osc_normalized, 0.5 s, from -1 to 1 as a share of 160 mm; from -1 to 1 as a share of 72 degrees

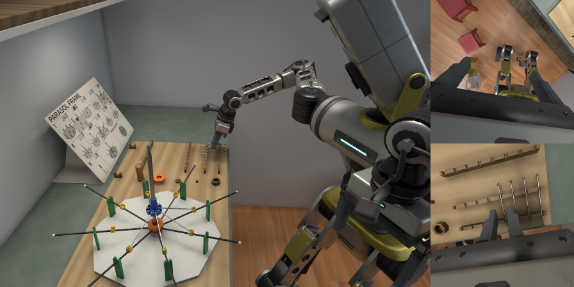R 195 -552 76, 28 -14 -95, -45 -89 0, 19. L 282 198 322, 0 0 -100, 0 -100 0, 110. Base. Camera 650 372 701, -38 -77 -52, -90 43 3

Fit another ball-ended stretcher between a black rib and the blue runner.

[-0.005, -0.001, -0.102, 0.000, 0.000, 0.000, 0.66, 0.000, 0.000, 0.000, 0.000, 0.000, 0.000, -1.00, 0.000, 0.000, 0.000]
